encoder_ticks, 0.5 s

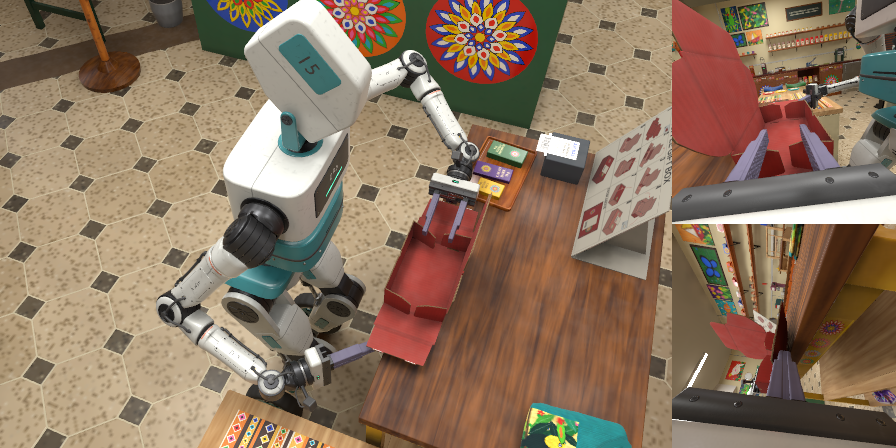R joints -41 15 24 116 -58 59 -10, 334 -229 852, 71 70 0, 0 0 -100, 0. L joints 61 68 -89 103 -13 50 -111, 395 107 918, 0 -98 -19, -100 0 -1, 58. Torso joints 328. Base. Camera 544 -918 2233, -25 57 -78, 93 37 -2
1579,2219,2322,3365,1390,2722,1933,0,2746,2816,1031,3223,1899,2615,790,58,328,0,0,2048

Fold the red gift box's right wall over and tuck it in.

1573,2301,2290,3533,1276,2626,2094,64,2746,2818,1026,3223,1888,2613,792,59,328,0,0,2048
